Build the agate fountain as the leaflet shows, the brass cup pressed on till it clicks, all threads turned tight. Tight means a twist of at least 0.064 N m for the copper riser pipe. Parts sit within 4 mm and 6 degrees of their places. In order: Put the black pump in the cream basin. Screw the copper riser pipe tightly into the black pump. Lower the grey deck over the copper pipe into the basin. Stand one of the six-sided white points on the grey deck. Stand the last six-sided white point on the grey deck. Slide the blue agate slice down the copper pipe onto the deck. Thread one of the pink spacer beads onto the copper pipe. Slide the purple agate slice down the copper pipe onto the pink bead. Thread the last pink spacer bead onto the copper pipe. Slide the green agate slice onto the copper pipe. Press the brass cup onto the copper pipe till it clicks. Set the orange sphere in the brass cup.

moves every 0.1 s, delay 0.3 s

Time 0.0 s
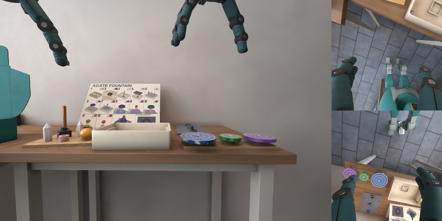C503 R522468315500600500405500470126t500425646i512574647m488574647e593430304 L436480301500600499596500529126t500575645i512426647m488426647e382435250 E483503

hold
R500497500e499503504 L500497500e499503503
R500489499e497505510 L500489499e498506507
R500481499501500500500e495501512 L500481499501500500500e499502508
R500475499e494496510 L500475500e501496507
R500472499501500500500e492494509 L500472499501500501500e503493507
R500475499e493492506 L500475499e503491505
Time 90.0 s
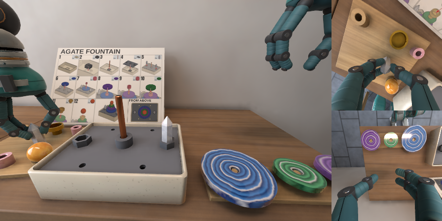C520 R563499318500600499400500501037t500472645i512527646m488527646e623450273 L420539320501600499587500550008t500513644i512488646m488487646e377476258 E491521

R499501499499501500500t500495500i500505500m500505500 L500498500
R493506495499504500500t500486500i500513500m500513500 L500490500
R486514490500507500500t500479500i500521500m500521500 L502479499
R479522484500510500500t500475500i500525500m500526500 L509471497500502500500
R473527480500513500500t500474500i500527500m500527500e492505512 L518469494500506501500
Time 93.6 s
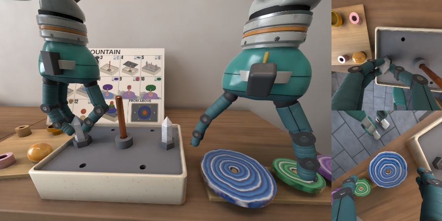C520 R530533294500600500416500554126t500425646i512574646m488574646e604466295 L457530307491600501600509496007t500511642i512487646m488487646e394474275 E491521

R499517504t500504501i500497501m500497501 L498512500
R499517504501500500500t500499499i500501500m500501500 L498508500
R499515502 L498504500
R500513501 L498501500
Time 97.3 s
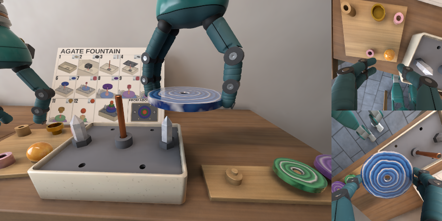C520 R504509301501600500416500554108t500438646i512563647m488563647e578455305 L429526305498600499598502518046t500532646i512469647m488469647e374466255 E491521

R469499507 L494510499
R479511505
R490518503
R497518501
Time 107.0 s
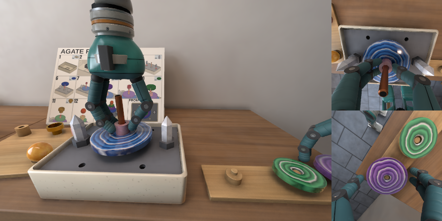C520 R580543293501600500440501580102t500440646i512559647m488559647e633451254 L479528306497600500600503495019t500518644i512482646m488482646e408469284 E491521

Rt500504501i500498501m500497501 Lt500502500i500497500m500497500
Rt500512500i500492500m500492500
Rt500515500i500489500m500489500 Lt500502500
Rt500517498i500486499m500486499 Lt500502500i500499500m500499500
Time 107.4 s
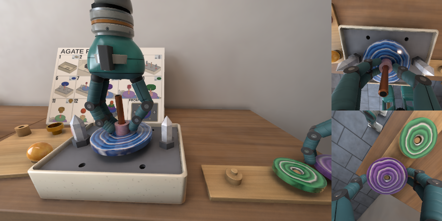C520 R580543293501600500440501580085t500448646i512550647m488551647e633451254 L479528306497600500600503495023t500520645i512480646m488480646e408469284 E491521

Rm500485499 Lt500502500i500499500m500499500
Rt500517498 Li500499500m500498500
Li500499500
Rt500518499 Lt500501500
hold
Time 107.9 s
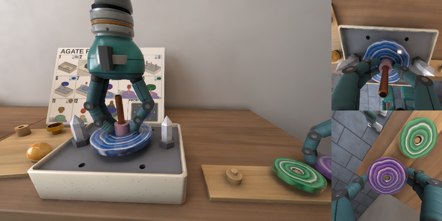C520 R580543293501600500440501580082t500450645i512548647m488549647e633451254 L479529306497600500600503495029t500524645i512477646m488477646e408469284 E491521

R500494500 L500494500t500508500i500492500m500492500
R500483500 L500484500
R497472501500499500500 L500472500
R490466501 L500463500
R478466503500496500500 L497461502500499500500
R465472505500490500500 L491464506500497500500
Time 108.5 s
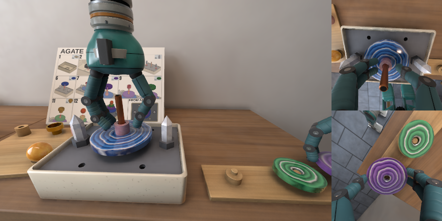C520 R580540293501600500440501580082t500450645i512548647m488549647e633449252 L479525306497600500600503495041t500529645i512472647m488471646e408467284 E491521

R455478506500487500500e484511542 L482478511500489500500
R450483507500487500500e478513550 L473498517500478499500
R448486507500487500500e471512553 L465515522500472499500
R448487506499487500500 L461523524500470500500
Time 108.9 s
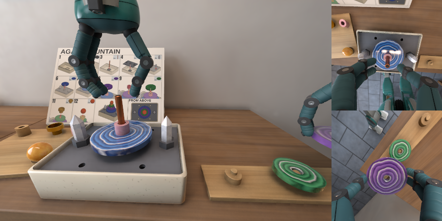C520 R571526295501600500434501575082t500450645i512548647m488549647e632449257 L477509307497600500600503497046t500532645i512469647m488469646e408459283 E491521

R448486507500487500500 L461525525500470500500
R449487507500488500500 L461526525500470499500e483509489
R449487507500488500500 L460527525501470500500
R448486507500487500500 L461526524501471500500
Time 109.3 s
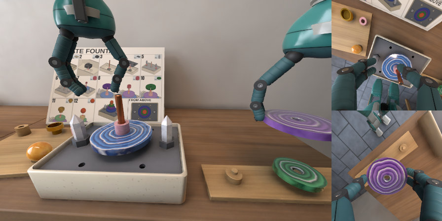C520 R548519297501600500420501560082t500450645i512548647m488549647e620454279 L463513316498600499594502535046t500532645i512469647m488469646e399461279 E491521

R448487507500487501500 L462526523501472500500
R449487507501487501500e450496523 L464523522501473500500
R449486507501487500500e449493519 L472520518501478500500
R448486507501488500500e448493515 L482517512500486500500
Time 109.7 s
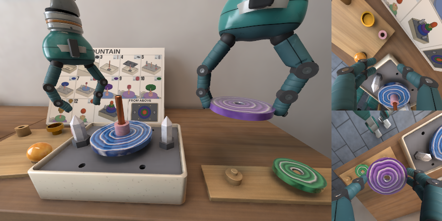C520 R525514300502600500410502544082t500450645i512548647m488549647e599456297 L446525327499600498569502573046t500532645i512469647m488469646e393466275 E491521

R448487507500488501500 L490512506500493500500
R449486508500487501500 L496505502501497500500
R452489507501488500500
R458493505501489500500
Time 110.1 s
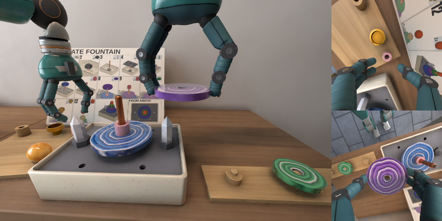C520 R503508303501600500403501526082t500450645i512548647m488549647e576454305 L434534335500600498541502591046t500532645i512469647m488469646e392470273 E491521

R470501504501492501500
R485511503500496501500
R495513501
R499507500
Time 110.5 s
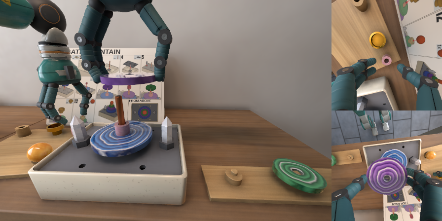C520 R482503306502600500400502508082t500450645i512548647m488549647e555453307 L433535335501600499539501592046t500532645i512469647m488469646e392471273 E491521

hold
hold
hold
hold
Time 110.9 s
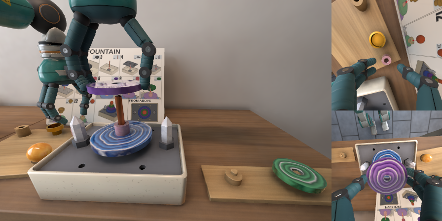C520 R477507307501600500400501504082t500450645i512548647m488549647e551456307 L433535335500600499539501592046t500532645i512469647m488469646e391471273 E491521

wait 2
R500503500
R500506500
R500507499
R500505499
R500504500
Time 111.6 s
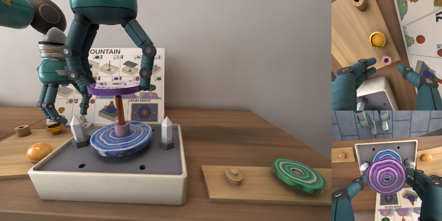C520 R478508307501600500400501505082t500450645i512548647m488549647e552456307 L433535335500600499539501592046t500532645i512469647m488469646e391471273 E491521

R500505500
R500509500e501502501
R500513500e501504501 L500501500t500497500i500504500m500503500
R500518500e501509501 L500507500t500498500i500502500m500502500
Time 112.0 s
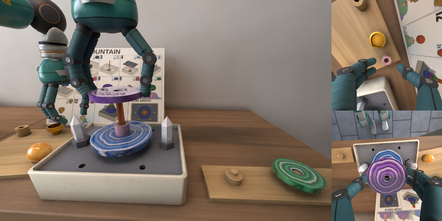C520 R478511306501600500400501505082t500450645i512548647m488549647e552458308 L433535335500600499539501592046t500532645i512469647m488469646e391471273 E491521

R500521500e501511501 L501513501t500493499i500506499m500506499
R501519500e501511501 L501519500t500500501i500501500m500500501
R500513500e501507500 L500518500t500494499i500505499m500504500
R500509499 L500515500t500501501i500500501m500501501
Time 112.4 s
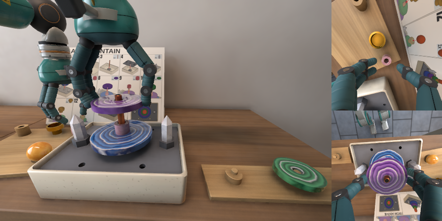C520 R477516307501600500400501505082t500450645i512548647m488549647e552459308 L433536336500600499539501592042t500530645i512471647m488470646e391471273 E491521

R500507500 L500513500m500501500
R500504500 L500508499
L500502500i500499500
hold
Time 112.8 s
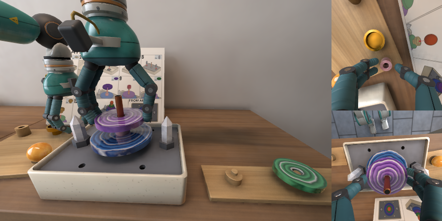C520 R478523306501600500400501505082t500450645i512548647m488549647e552463308 L433544336501600499539501592035t500526645i512475646m488473646e392475273 E491521

hold
R500500500t500514500i500491500m500490500 Lt500495500i500505500m500504500
Rt500505500i500497500m500497500 Lt500488500i500512500m500512500
Rt500499500i500501500m500501500 Lt500488500i500512500
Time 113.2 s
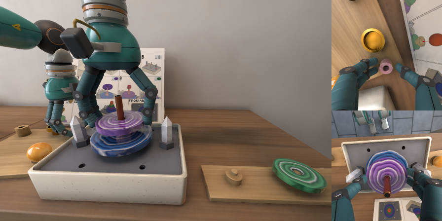C520 R478524307501600500400501505082t500450645i512548647m488549647e552464308 L433546336500600499539501592038t500528646i512473647m488473646e392476273 E491521

Rt500498500i500502500m500502500 Lt500498499i500502499m500501499
Rt500497500i500503500m500503500 Lt500494497i500504498m500503498
Rt500496500i500504500m500504500 Lt500489495i500507497m500507497
Rt500495500i500505500m500504500 Lt500487495i500510497m500510497
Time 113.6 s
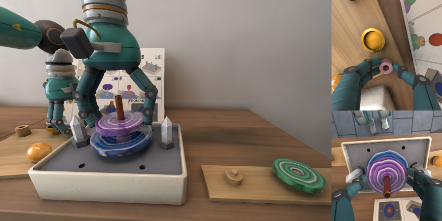C520 R478524307501600500400501505084t500449645i512549647m488550647e552464308 L433546336500600499539501592021t500519646i512481647m488481647e392476273 E491521

Rt500497500 Lt500489496
hold
hold
hold
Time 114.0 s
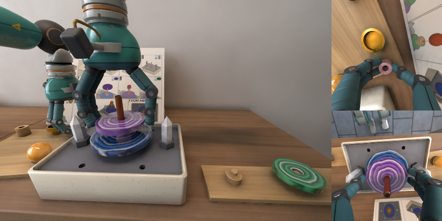C520 R478524307501600500400501505092t500444645i512553647m488554647e552464308 L433546336500600499539501592019t500518644i512482646m488481646e392476273 E491521

hold
R500490500 L501489500
R500478500 L502477499
R500467500 L506467496500503500500
R501462500t500505500i500496500m500496500 L513464492500507500500
R507461499i500498500m500498500 L523464486500517500500
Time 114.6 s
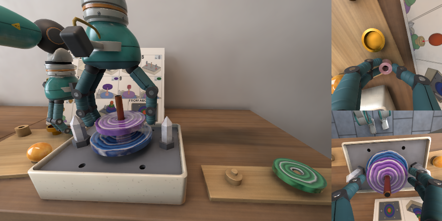C520 R478523307501600500400501505095t500443646i512555647m488555647e552463308 L433544336501600499539501592019t500518645i512482646m488482646e392475273 E491521

R517468497t500509500i500495500m500495500 L532468480499527501500
R531486495t500499500i500499500m500499500e530490499 L538471476499531501500
R543504493t500503500i500495500m500495500e543499499 L541473475499531500500
R549515492t500498500i500499500m500499500 L541474474499531500500
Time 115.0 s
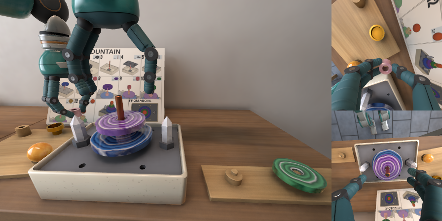C520 R479507306501600500400501505089t500447645i512553647m488553647e553455308 L439529332500600499551500586019t500518644i512482646m488482646e392468273 E491521

R549518492t500502500i500496500m500496500 L540474474500531501500
R548519492499500500500t500498500i500501500m500501500 L540474475500531501500
R548519492 L540475475499530500500
R548519492 L537478477499528500500e522486510
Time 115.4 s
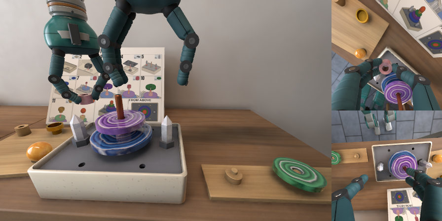C520 R496506304500600501400500505083t500449646i512550647m488550647e570454307 L456517321499600499585501553019t500518644i512482646m488482646e396463277 E491521

R547519492 L531483480499525501500
R547519492 L521496487499516500500
R548520492 L511509493500507500500
R547519492 L503509498500502500500
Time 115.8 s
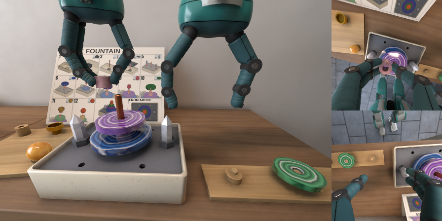C520 R517514300500600500400500505085t500448646i512550647m488550647e591458301 L473506310498600500599502511019t500518644i512482646m488482646e405457281 E491521

R547518492 L501503500
R544518493
R539517493
R528516495
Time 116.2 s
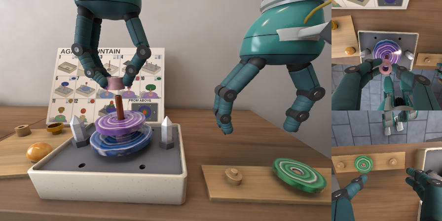C520 R538523297501600500400501505086t500448646i512551647m488550647e612460288 L479507306497600500600503495019t500518645i512482646m488482646e409457283 E491521

R516514498
R506508499
hold
hold
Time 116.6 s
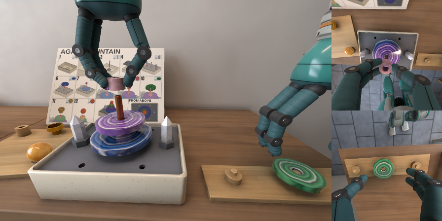C520 R555531294501600500400501505086t500448646i512551647m488550647e625458273 L479507306497600500600503495019t500518644i512482646m488482646e409457283 E491521

hold
R500501500
hold
R500500500
hold
